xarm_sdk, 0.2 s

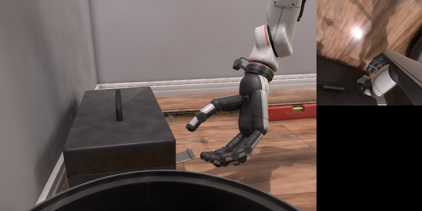R 586 -5 118, 52 78 -35, -49 -7 -87, 55, tips 21 29 176, 30 105 178, 6 105 178, -18 106 173, -39 109 155. Camera 292 492 405, 61 -72 -33, -77 -64 -3
arm.set_servo_cartesian([586.3, -4.9, 118.2, -112.2, 20.0, -41.8])
arm.set_gripper_position(340)
arm.move_thumb(21.3, 28.9, 176.4)
arm.move_index(29.7, 104.5, 178.2)
arm.move_middle(5.8, 105.0, 177.8)
arm.move_ring(-17.6, 105.9, 172.7)
arm.move_little(-39.1, 108.5, 155.0)

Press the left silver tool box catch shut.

arm.set_servo_cartesian([605.7, 12.9, 117.3, -112.2, 20.0, -42.2])
arm.set_gripper_position(341)
arm.move_thumb(21.4, 28.6, 176.5)
arm.move_index(29.7, 104.7, 178.2)
arm.move_middle(5.8, 105.1, 177.8)
arm.move_ring(-17.6, 105.7, 172.7)
arm.move_little(-39.0, 108.7, 154.9)
